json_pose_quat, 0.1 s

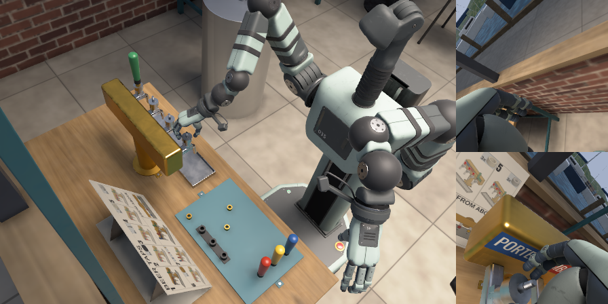R 465 -311 262, 7 -3 -100, 87 -49 8, 40, tips 12 13 104, 21 66 105, 5 65 105, -8 35 51. L 498 302 542, 1 0 -100, -66 -75 0, 81, tips 13 10 103, 18 -89 104, 3 -89 105, -11 -90 102. Base. Camera 862 337 1237, -39 -43 -81, -80 60 7
{"right": {"position": [0.465, -0.311, 0.262], "rotation": [0.033, 0.864, 0.503, 0.022], "gripper": 0.040, "thumb": [0.012, 0.013, 0.104], "index": [0.021, 0.066, 0.105], "middle": [0.005, 0.065, 0.105], "ring": [-0.008, 0.035, 0.051]}, "left": {"position": [0.498, 0.302, 0.542], "rotation": [0.001, -0.935, 0.353, -0.004], "gripper": 0.081, "thumb": [0.013, 0.010, 0.103], "index": [0.018, -0.089, 0.104], "middle": [0.003, -0.089, 0.105], "ring": [-0.011, -0.090, 0.102]}, "base": [0.000, 0.000, 0.000]}

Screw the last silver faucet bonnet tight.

{"right": {"position": [0.465, -0.312, 0.261], "rotation": [0.029, 0.753, 0.657, 0.030], "gripper": 0.041, "thumb": [0.012, 0.012, 0.104], "index": [0.020, 0.066, 0.105], "middle": [0.006, 0.066, 0.105], "ring": [-0.008, 0.034, 0.054]}, "left": {"position": [0.498, 0.301, 0.542]}}
